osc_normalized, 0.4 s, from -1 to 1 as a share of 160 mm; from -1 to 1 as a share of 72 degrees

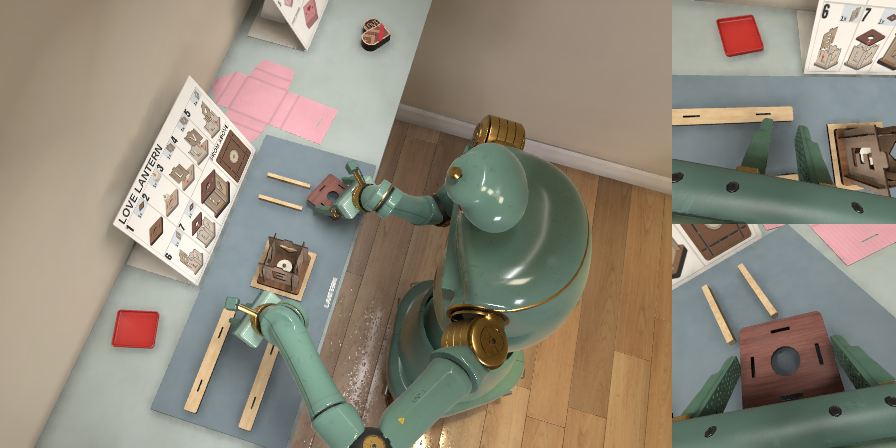R 459 -149 855, 62 -31 -72, -45 -89 -1, 99. L 590 247 961, 56 -20 -80, -33 -94 1, 26. Camera 356 620 2299, 5 -43 -90, -98 -21 4

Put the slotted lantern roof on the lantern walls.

[0.000, 0.001, 0.000, 0.000, 0.000, 0.000, -0.60, 0.012, 0.034, -0.008, -0.001, 0.000, -0.006, 0.53]
